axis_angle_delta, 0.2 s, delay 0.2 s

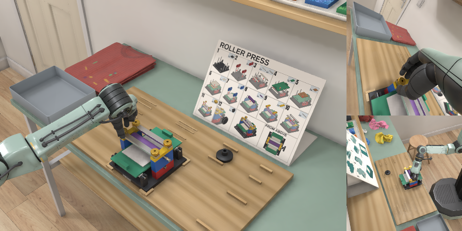R 524 149 154, 5 9 -99, 52 85 10, 29, tips 19 32 148, 30 79 149, 9 80 150, -13 48 80. Base. Camera 174 -765 965, 40 67 -62, 84 -54 -4

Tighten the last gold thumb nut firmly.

position: 0.1 0.0 -0.6; rotation: -0.18 0.94 -0.28 0.3; gripper: 2.8; thumb: 0.0 0.2 0.0; middle: 0.0 -0.2 0.0; ring: 0.0 0.0 -0.1
base: 0.0 0.0 0.0
